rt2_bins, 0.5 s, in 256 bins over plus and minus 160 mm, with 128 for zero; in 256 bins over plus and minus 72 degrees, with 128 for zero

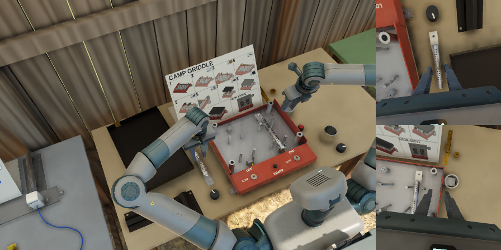R 503 -200 150, 24 1 -97, 2 -100 0, 38. L 479 225 63, 0 0 -100, -4 100 0, 37. Base. Camera -149 462 1239, 55 -18 -82, -37 -93 -5

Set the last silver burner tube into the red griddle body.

0 162 52 153 128 101 127 179 128 127 127 128 128 128 181 128 128 128
